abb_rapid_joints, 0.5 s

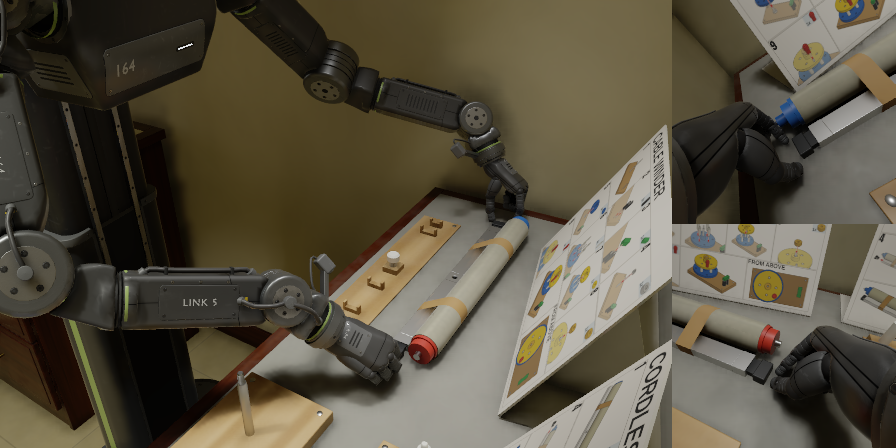R joints 24 25 -61 83 9 -31 80, 496 -23 12, 3 53 -85, 100 -6 0, 0, tips 13 31 104, 13 48 106, 5 37 62, -8 34 55, -18 33 50. L joints 17 35 -2 53 67 -48 -34, 523 434 13, -1 -22 -97, -100 6 0, 17, tips 13 -19 105, 13 -60 105, 6 -37 57, -9 -34 51, -18 -33 45. Torso joints 832. Base. Camera 792 -622 639, -45 73 -51, 86 50 -4
T_ROB_R: MoveAbsJ [23.7,25.5,-61.4,82.7,8.8,-31.2,79.9], vmax, fine, tool0;
T_ROB_R: g_MoveTo 0.0;
T_ROB_R: Set_thumb [12.6,31.1,104.4];
T_ROB_R: Set_index [13.4,47.7,105.8];
T_ROB_R: Set_middle [5.3,36.7,62.0];
T_ROB_R: Set_ring [-8.2,34.3,55.0];
T_ROB_R: Set_little [-18.0,33.1,50.0];
T_ROB_L: MoveAbsJ [17.3,34.5,-1.7,52.9,66.8,-48.2,-34.3], vmax, fine, tool0;
T_ROB_L: g_MoveTo 16.9;
T_ROB_L: Set_thumb [13.5,-18.6,104.8];
T_ROB_L: Set_index [13.0,-59.6,105.4];
T_ROB_L: Set_middle [5.8,-36.8,57.5];
T_ROB_L: Set_ring [-8.7,-34.4,51.1];
T_ROB_L: Set_little [-17.8,-32.8,45.1];
Set_torso [832.5];
Set_base [0.0,0.0,0.0];

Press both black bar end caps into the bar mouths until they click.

T_ROB_R: MoveAbsJ [23.6,25.4,-61.4,82.5,8.7,-31.1,79.9], vmax, fine, tool0;
T_ROB_R: Set_thumb [11.3,30.0,104.8];
T_ROB_R: Set_index [13.3,48.5,105.7];
T_ROB_R: Set_middle [5.3,36.7,61.8];
T_ROB_R: Set_little [-17.9,33.1,50.1];
T_ROB_L: MoveAbsJ [17.3,34.5,-1.7,52.9,66.8,-48.2,-34.4], vmax, fine, tool0;
T_ROB_L: g_MoveTo 4.7;
T_ROB_L: Set_thumb [12.9,-28.0,105.0];
T_ROB_L: Set_index [13.1,-51.3,105.5];
T_ROB_L: Set_middle [4.7,-36.8,62.6];
T_ROB_L: Set_ring [-8.7,-33.4,55.3];
T_ROB_L: Set_little [-18.1,-32.8,50.5];
Set_base [-0.1,0.0,0.0];
